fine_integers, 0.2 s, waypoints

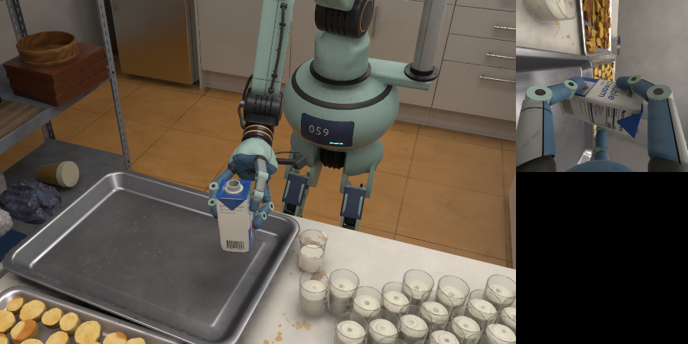R 594 -24 149, 92 19 -34, 39 -49 78, 63, tips 0 -38 146, 31 14 145, -42 22 147. Camera 1229 236 720, -77 -28 -58, -35 94 1
59429,-2372,14915,18868,12686,14742,6334,0,-3753,14575,3131,1380,14523,-4162,2239,14669

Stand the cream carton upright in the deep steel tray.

60880,-5717,12710,19141,12429,14966,4895,0,-3413,14505,2562,1475,14432,-2759,1633,14462
